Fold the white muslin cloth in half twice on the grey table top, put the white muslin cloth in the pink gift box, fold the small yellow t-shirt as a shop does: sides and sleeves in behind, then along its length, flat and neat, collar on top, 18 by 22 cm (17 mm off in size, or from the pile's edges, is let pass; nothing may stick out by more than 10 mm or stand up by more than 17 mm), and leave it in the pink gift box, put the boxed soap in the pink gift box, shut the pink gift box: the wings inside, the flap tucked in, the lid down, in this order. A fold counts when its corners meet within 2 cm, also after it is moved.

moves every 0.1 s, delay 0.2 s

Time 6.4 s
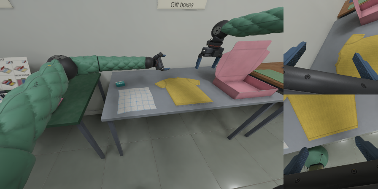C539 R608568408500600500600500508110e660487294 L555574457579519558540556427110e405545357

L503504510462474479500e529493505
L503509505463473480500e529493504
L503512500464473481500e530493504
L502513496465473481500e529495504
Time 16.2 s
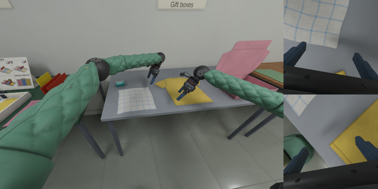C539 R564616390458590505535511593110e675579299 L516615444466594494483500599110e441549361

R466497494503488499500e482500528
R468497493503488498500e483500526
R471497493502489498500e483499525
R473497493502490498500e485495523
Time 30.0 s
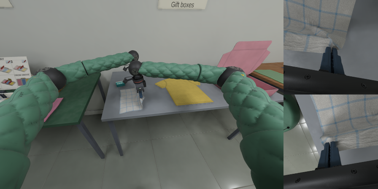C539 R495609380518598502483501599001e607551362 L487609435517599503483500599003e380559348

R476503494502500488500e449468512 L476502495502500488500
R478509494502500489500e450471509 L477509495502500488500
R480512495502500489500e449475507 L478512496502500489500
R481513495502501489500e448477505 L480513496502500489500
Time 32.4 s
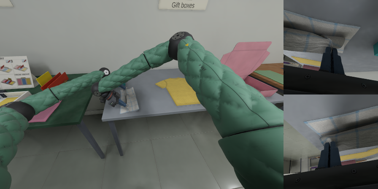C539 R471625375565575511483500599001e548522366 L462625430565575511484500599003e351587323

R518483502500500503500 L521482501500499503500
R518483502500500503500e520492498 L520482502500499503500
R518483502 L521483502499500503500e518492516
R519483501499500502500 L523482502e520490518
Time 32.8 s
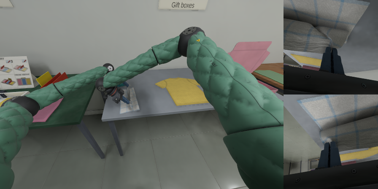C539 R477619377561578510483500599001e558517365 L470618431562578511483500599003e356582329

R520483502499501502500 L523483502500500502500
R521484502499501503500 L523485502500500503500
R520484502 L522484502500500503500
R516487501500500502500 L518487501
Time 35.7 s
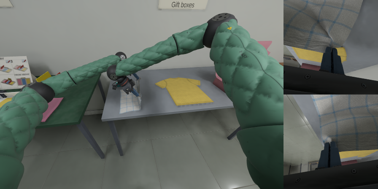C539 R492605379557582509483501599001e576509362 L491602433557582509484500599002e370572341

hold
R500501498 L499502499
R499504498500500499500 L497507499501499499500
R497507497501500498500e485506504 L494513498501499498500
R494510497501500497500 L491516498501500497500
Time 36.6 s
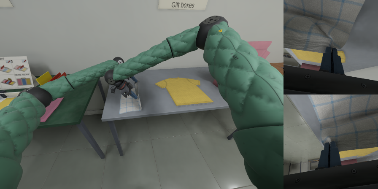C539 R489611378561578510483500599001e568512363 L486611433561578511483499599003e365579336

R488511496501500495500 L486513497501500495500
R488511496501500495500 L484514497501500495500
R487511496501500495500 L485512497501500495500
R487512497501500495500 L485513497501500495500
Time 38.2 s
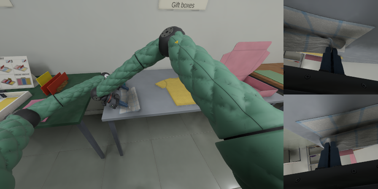C539 R472628376578562513483500599001e533519363 L468629430578562513483500599003e352598319

R497501498 L496501499500500499500
R495503498501500498500 L493503499501500497500
R493504498501500497500 L490504499501500497500
R492506498501500496500 L488503498501499497500e498507495
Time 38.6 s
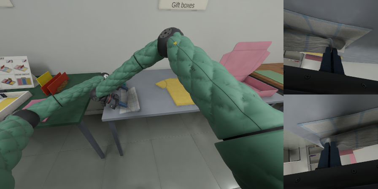C539 R471628375578561513483500599001e531520363 L466629430578561513483500599003e351599319

R492506498501500496500 L488504498501499497500
R493506498500500497500 L489505498501500496500
R492505498500500497500 L490504498501500496500
R494504498501501497500 L491503499
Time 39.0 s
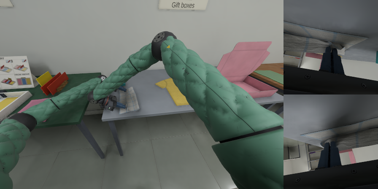C539 R467632375582556514483500599001e524524362 L461632429582556514483500599003e349602314

R496503498 L493502499500500498500
R498501499500500499500
hold
hold
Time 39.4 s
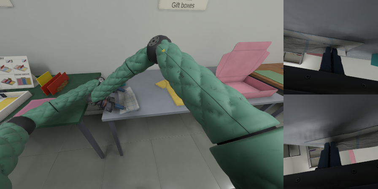C539 R465634375583553514483500599001e521526362 L458633429584553514483500599003e348604312

hold
hold
hold
R500499498
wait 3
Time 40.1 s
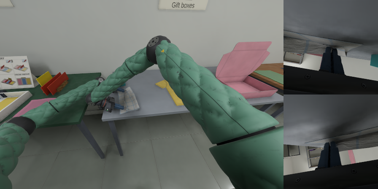C539 R465634375584553514483500599001e520527362 L458633429584553514483500599003e348605312

R502499498500500500510 L500499501500500501506
R502499496500500500517 L500499502500500501516
R501498494 L500498504
R501498493501500500525 L500498505501500500515
R501498493 L499497505
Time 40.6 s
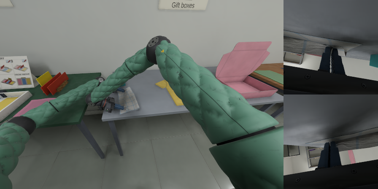C539 R465634374584553514483500599005e520527362 L457634430583553514483500599015e348604312

R501498493500500500505e494504499 L499498505500500500505
R501498494 L500498504
R501499496 L500498503
hold
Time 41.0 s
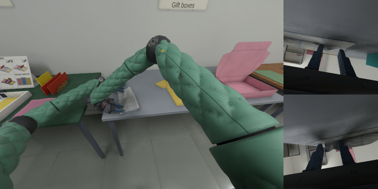C539 R465634371584553514483500599035e519526361 L457634433584553514483500599035e350605314

hold
hold
hold
R492497497500500502500 L495496497
R484495496500500504500 L488493495
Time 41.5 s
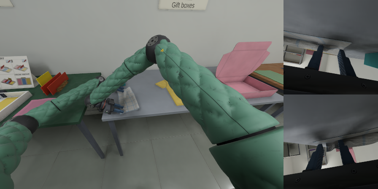C539 R465634371584553514483500599035e519526361 L456634433584553514483500599035e350604314

R479490496499500508500 L482488493500500503500
R480486497498500511500 L481484492499500507500
R484479498497500515500e515492503 L482477494498499512500
R489473499497501517500e523488504 L486473495497500515500
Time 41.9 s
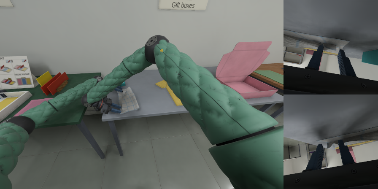C539 R459632370581558514483500599035e518526361 L452632432583554514483500599035e347603312

R492468499498501517500e527487504 L488469495498500515500
R493468498498500515500e526490504 L488469496498500514500
R494474498498500511500e517493502 L490475496498500511500
R496482499498500507500 L493483497499500507500
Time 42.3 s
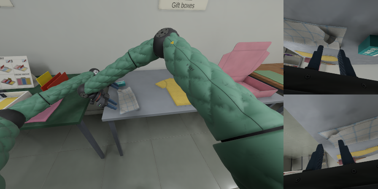C539 R453621370564576511483500599035e531517362 L444620429569571513483499598035e342587314

R498491499499500504500 L496492498
hold
hold
hold
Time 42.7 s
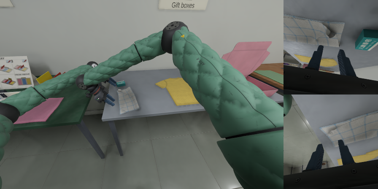C539 R451615369556582510483500599035e535515362 L441614429563576512483499598035e341583314

hold
hold
R503500496505501500500 L503499498499500504500
R505502492509503501497 L504500498498500508500e508491511
R506504488514504501500 L505499497498499511500
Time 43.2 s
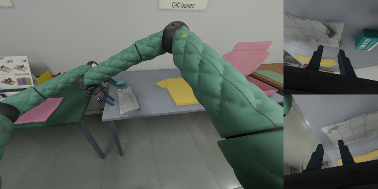C539 R451615369556582510483499599035e535514362 L441615429563577512483499598035e342582315

R507505486517505501500 L505499496498499513500
R507505486518506501500 L506501496497499514500
R507505488518506502497 L506502496497498514500
R508506490518506502500e484494494 L505501497497498514500
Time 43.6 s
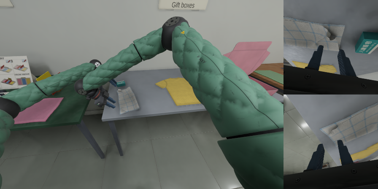C539 R454617365556579524490478597032e532510360 L443615428550586509482500598035e344576320

R508506491518505501500e481494493 L505502497497499514500
R507505492518505501500e478496492 L504502497497499514500
R507506494518506502496 L503503497497499514500
R507506497518505503500 L503502497497499513500
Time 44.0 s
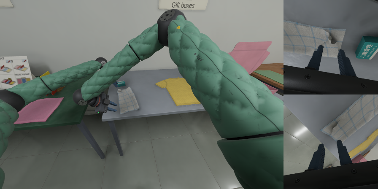C539 R456620361557572539498454589029e525505356 L445617427532595506480500598035e349570325

R508506499518503505500 L503503498498498511500
R508508499517502507500 L504504498499498508500
R508508501517501508500 L503505498499499507500
R508508503517500509500e490503498 L502505498499499507500
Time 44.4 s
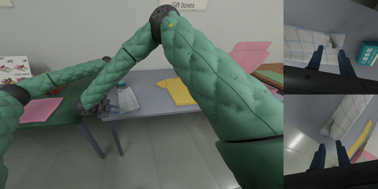C539 R459623360556563553506433574025e519504354 L446619426515599503477500597035e354567330

R508508504517500509497e488503497 L502505498499499506500
R508509506517500509500e490508500 L502507498499499506500
R508508508516500508500e498518507 L501507498499499506500
R507506508513500507500e505522511 L501505499499499505500
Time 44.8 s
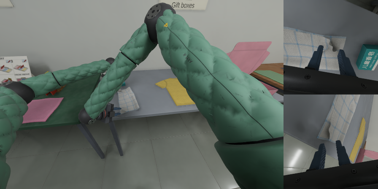C539 R462627362550556566515420558025e516503353 L446622426507600502476500597035e356566332

R505504505509500505500e507521511 L501503500499499503500
R503501502e503514506
Re501508503
hold
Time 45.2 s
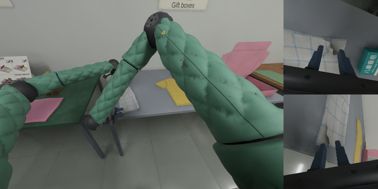C539 R464630365545547576524412541022e517510355 L446625426500600500474500597035e359566334

hold
R501501500 L502501499
R502503501 L502504499
R502503502 L501506499
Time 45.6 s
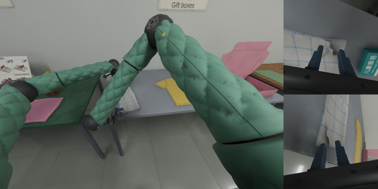C539 R464630365545547576524412541022e517510356 L446624426500600500474500597035e359566334

R503501503 L501506499e505505503
R505500505 L501506499e505504503
R506499507 L502505499
R506499507 L501504499
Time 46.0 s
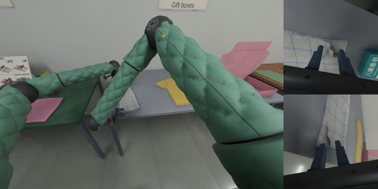C539 R465632366545547576524412541022e517511356 L446627425500600500474500597035e359567334

R505498507 L501503499
R505498506 L501502499
R503498504
L501499499
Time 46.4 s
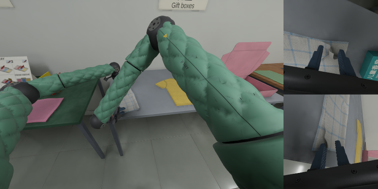C539 R467632369545547576524412541022e520511357 L446630426500600500474500597035e359568334

R501499500
hold
hold
R501500498500500500494 L501498499500500501491
R500501497500500500489 L501498499500500501482
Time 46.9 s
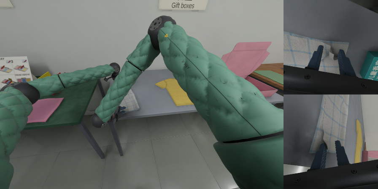C539 R467632371545547576524412541022e521511357 L446631425500600500474500597035e359568334

R500502497
R500502498501500500497 L501499499500500500491
R500502498
R500501498500500500497 L501498499501500500497
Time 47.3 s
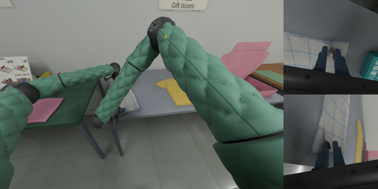C539 R467633370545547576524412541006e520512357 L446631425500600500474500597010e359568334

hold
R501499499500500501506 L501498499500500500506
hold
R501499499500500500500 L501498500500500500495
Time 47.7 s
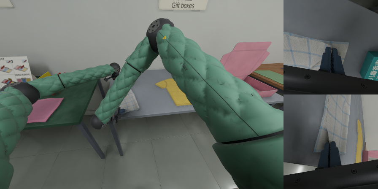C539 R467634370545547576524412540002e519513357 L446631425500600501474499597007e359568334

L501498500500500500491
R501499498500500500495
hold
hold
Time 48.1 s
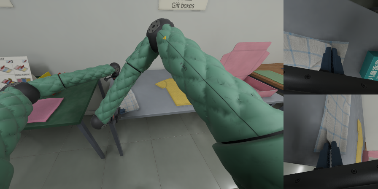C539 R467634370545547576524412541005e519513357 L446631426500600500474500597002e360568334

hold
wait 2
R500498498 L500498500498500499500
R499497497 L498498500495500499500
R497497496 L497499501493499498500
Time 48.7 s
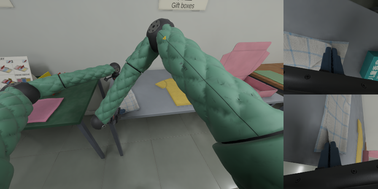C539 R467634370545547576524412541001e519513357 L446631426500600500475500597002e360568334

R496497496 L497499502491499498500
R496497495 L496500502490499497500
R497497495 L497500502491500497500
R496498495 L497500501491500497500
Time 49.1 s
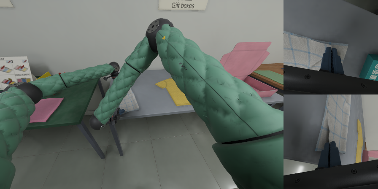C539 R465634368545547576524412541001e518513357 L445631427503599489474512596002e362570336

R496499495 L497499501490499498500
R497499495 L497500502490499498500
R497499496 L498501503490499498500
R497499496 L498502502491499498500
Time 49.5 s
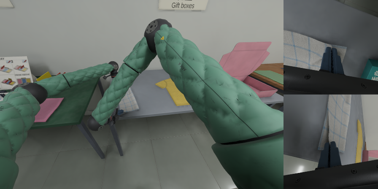C539 R464633367545547576524412541001e517513357 L443632427507597477474524593002e365571338

R497500496 L498502502491499498500
R498500496 L499502501493500498500
L500501501495500498500
hold
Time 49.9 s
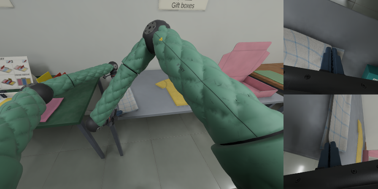C539 R462634365545547576524412541001e515514356 L442633429511592462474539588002e371574341

hold
hold
R501497500500500500510 L500498501504500502510
R502496501500500500512 L499499503508500503516e500496501
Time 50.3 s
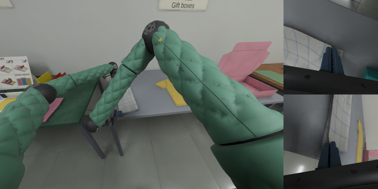C539 R462634365545547576524412541001e515514356 L442634429512591460474542587002e372574341

R502495501 L499499503512500504500
R502495500500500500505 L499500504515500504508
R501495499 L499501504517500505500
R500497497 L499502504517500505500
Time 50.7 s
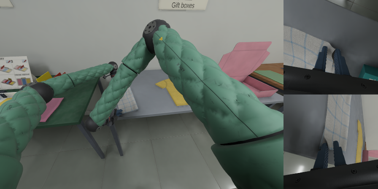C539 R462633366545547576524412541018e516513356 L441634431508595471473530591026e367571339

R497498493 L500502504516500505500
R495498490 L499502506514500504500
R494498489 L498501508509500502500
R495498489e491504498 L498499510503500501503
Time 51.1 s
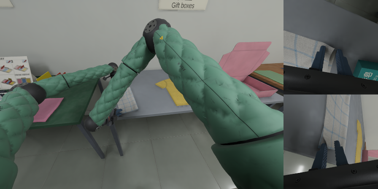C539 R461632365545547576524412541018e515513356 L440635433502600492472508596026e363571336

R495498489 L498497510
R496496491 L499494509
R498493493 L499490505
R500489496 L500486501e505495504
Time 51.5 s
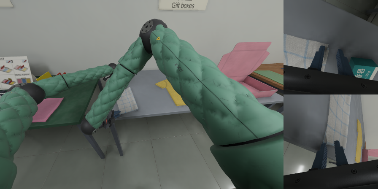C539 R459632360545547576524412541018e512513355 L439636437500600500471500596029e364570337

R500488498 L501484499
R500488498 L501484499
R500489498 L501485499
R501489499 L501485499
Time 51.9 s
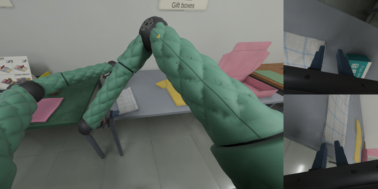C539 R458628359545547576524412541018e512511354 L439631438500600500471500596029e363567337

R501489499 L501485499
R501489499 L501485500
R501491498 L501488499
R501493499 L501491499
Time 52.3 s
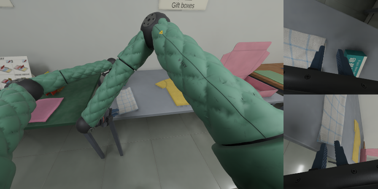C539 R458624359545547576524412541018e514508354 L439625438500600500471500596029e363565337

hold
hold
hold
R508493498497498501503 L505498497
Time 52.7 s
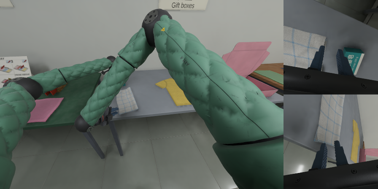C539 R458622359545547576524412541018e515507353 L439622438500600500471500596029e363564337

R517487498493495502505e530486505 L509498495
R528482500489493503500e549479507 L513498493
R533480500487491504500 L515498493
R537480500486490504500 L515500493
